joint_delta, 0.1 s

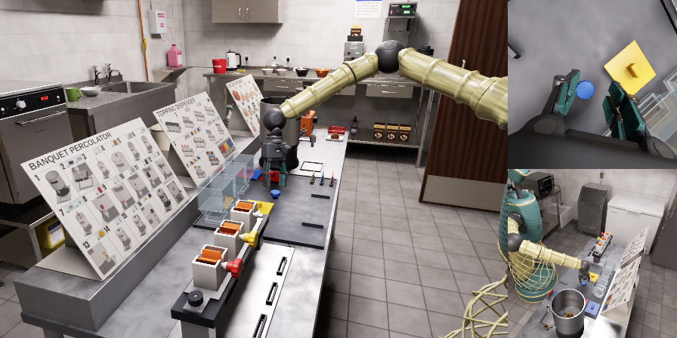R joints 115 45 40 86 -48 -59 -103, 810 -341 79, -7 29 -95, 87 49 8, 52. Torso joints 616. Base. Camera 642 829 614, 19 -91 -38, -98 -21 0

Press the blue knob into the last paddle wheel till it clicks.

R483496506457526453493500 B500500500
